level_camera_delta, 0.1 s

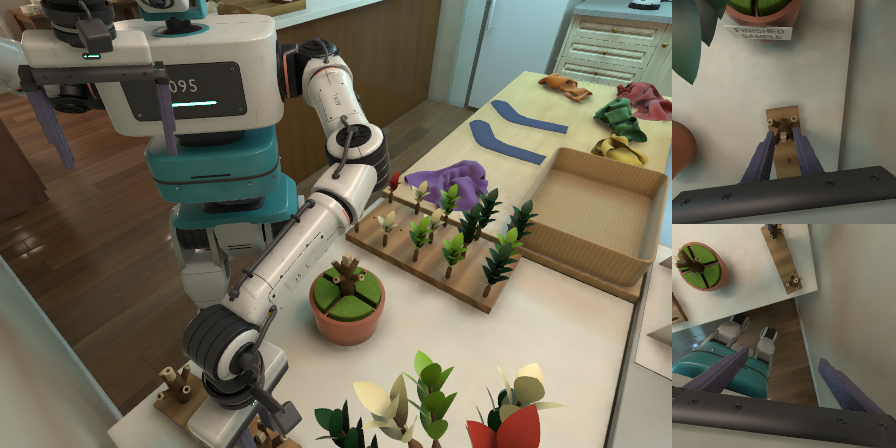R -332 266 491, -18 98 7, -88 -12 -46, 128. L -127 594 208, 0 100 0, -49 0 -87, 33. Base. Camera 694, -1 65 76, 100 2 0

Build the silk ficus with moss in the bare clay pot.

R500500500 L500500500500500500467 B500500500
